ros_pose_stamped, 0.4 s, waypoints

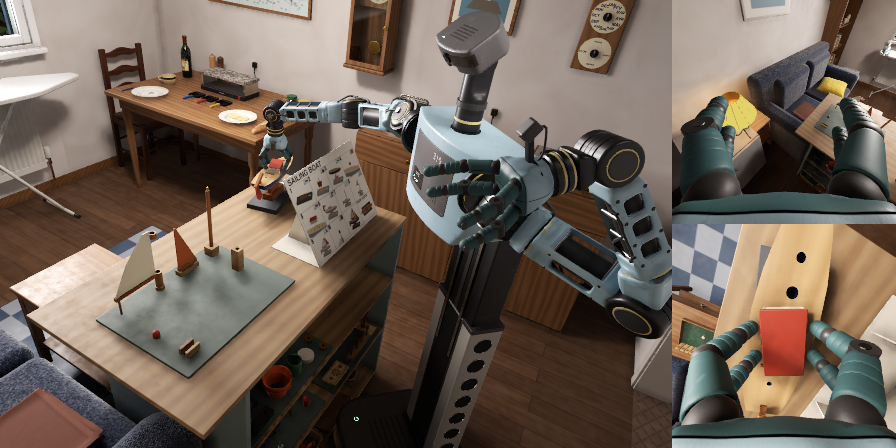R 370 -708 143, -5 -13 -99, -94 34 1, 53, tips 19 -34 132, 19 35 131, -19 35 131, -19 -35 131. L 306 407 618, 94 -10 -33, -9 -100 2, 112, tips 19 66 131, 19 -66 131, -19 -66 131, -19 66 131. Base. Camera 620 893 924, -26 -80 -54, -96 25 8
right_pose: {position: {x: 0.3698, y: -0.7081, z: 0.1432}, orientation: {x: 0.575, y: -0.815, z: 0.038, w: 0.059}}
right_gripper: {position: 0.0527}
right_thumb: {thumb_x: 0.0190, thumb_y: -0.0343, thumb_z: 0.1316}
right_index: {index_x: 0.0186, index_y: 0.0347, index_z: 0.1310}
right_middle: {middle_x: -0.0186, middle_y: 0.0351, middle_z: 0.1311}
right_ring: {ring_x: -0.0186, ring_y: -0.0346, ring_z: 0.1313}
left_pose: {position: {x: 0.3063, y: 0.4070, z: 0.6178}, orientation: {x: 0.814, y: -0.031, z: 0.579, w: 0.037}}
left_gripper: {position: 0.1117}
left_thumb: {thumb_x: 0.0186, thumb_y: 0.0661, thumb_z: 0.1310}
left_index: {index_x: 0.0186, index_y: -0.0661, index_z: 0.1310}
left_middle: {middle_x: -0.0186, middle_y: -0.0661, middle_z: 0.1310}
left_ring: {ring_x: -0.0186, ring_y: 0.0661, ring_z: 0.1310}
base: {forward: 0.0000, left: 0.0000, turn_left: 0.000}

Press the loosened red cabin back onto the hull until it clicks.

right_pose: {position: {x: 0.3706, y: -0.7084, z: 0.1432}, orientation: {x: 0.572, y: -0.817, z: 0.038, w: 0.061}}
right_gripper: {position: 0.0249}
right_thumb: {thumb_x: 0.0190, thumb_y: -0.0205, thumb_z: 0.1289}
right_index: {index_x: 0.0186, index_y: 0.0172, index_z: 0.1284}
right_middle: {middle_x: -0.0186, middle_y: 0.0177, middle_z: 0.1285}
right_ring: {ring_x: -0.0186, ring_y: -0.0172, ring_z: 0.1286}
left_pose: {position: {x: 0.3065, y: 0.4061, z: 0.6174}, orientation: {x: 0.813, y: -0.031, z: 0.580, w: 0.037}}
base: {forward: 0.0005, left: 0.0004, turn_left: 0.000}
